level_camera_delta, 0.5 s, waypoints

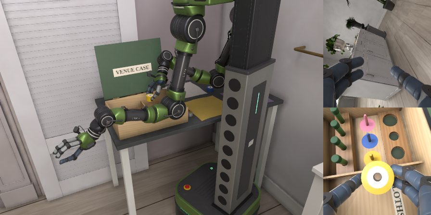R -84 589 1266, -49 85 -17, -33 0 94, 41, tips 0 -29 144, 12 29 147, -12 29 146. L -428 610 764, -74 22 -63, -5 93 37, 44, tips 0 31 146, 12 -30 147, -12 -30 147. Base. Camera 715, -2 46 89, 100 4 0

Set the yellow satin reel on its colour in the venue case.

R447541465501482497485t500515496i500487497m500488497 L500500500500500500501t500500500i500499500m500499500 B500500500
